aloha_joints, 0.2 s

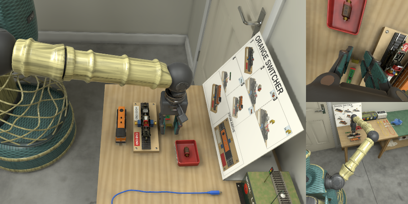R joints 121 42 44 80 118 73 -79, 863 -396 849, 0 0 -100, -98 -22 0, 34. Torso joints 474. Camera 871 -1079 1715, -7 67 -74, 98 18 7
[2.115, 0.740, 0.770, 1.393, 2.056, 1.270, -1.377, 0.30, 0.474]

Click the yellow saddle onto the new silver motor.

[2.111, 0.741, 0.770, 1.394, 2.054, 1.264, -1.376, 0.30, 0.474]
